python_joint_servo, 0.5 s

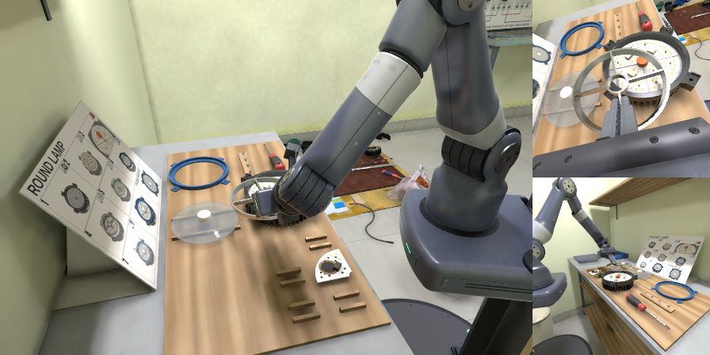R joints -36 40 97 -56 66 -48, 479 95 103, 35 -68 -65, -88 -47 0, 3. Torso joints 501. Camera 384 696 545, 15 -84 -52, -99 -16 -2
arm.servo_j([-0.625, 0.699, 1.694, -0.969, 1.159, -0.830])
arm.gripper.move(0.003)
torso.move(0.501)

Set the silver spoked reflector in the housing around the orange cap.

arm.servo_j([-0.478, 0.651, 1.835, -1.039, 1.083, -0.756])
arm.gripper.move(0.000)
